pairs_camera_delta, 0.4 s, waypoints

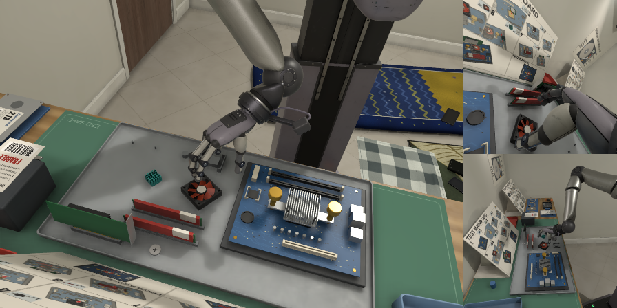R -23 31 623, -20 85 49, -86 9 -51, 72, tips 12 -3 105, 20 82 105, 6 81 105, -8 34 55. Base. Camera 1361, 6 -69 -73

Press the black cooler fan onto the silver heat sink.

position x=-33 y=+23 z=+38 rotation rx=+18.1 ry=-4.1 rz=-13.8 thumb thumb_x=+0 thumb_y=+1 thumb_z=+0 index index_x=+0 index_y=+0 index_z=+1 middle middle_x=+0 middle_y=+0 middle_z=+0 ring ring_x=+0 ring_y=+0 ring_z=-1 | base forward=+0 left=+0 turn_left=+0.0
